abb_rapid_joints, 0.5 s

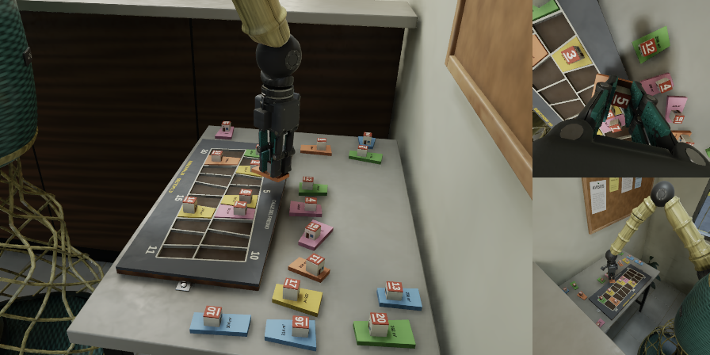R joints 135 13 7 111 -32 -29 -3, 691 -251 86, -1 0 -100, 46 -89 0, 23. Torso joints 663. Base. Camera 457 -1090 541, 22 84 -49, 97 -24 1
MoveAbsJ [135.3,13.3,7.1,111.0,-31.8,-28.7,-3.2], vmax, fine, tool0;
g_MoveTo 23.0;
Set_torso [662.5];
Set_base [0.0,0.0,0.0];

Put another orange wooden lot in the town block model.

MoveAbsJ [134.8,16.1,10.1,118.1,-47.4,-25.7,-26.0], vmax, fine, tool0;
g_MoveTo 0.2;
Set_base [0.1,0.0,0.0];
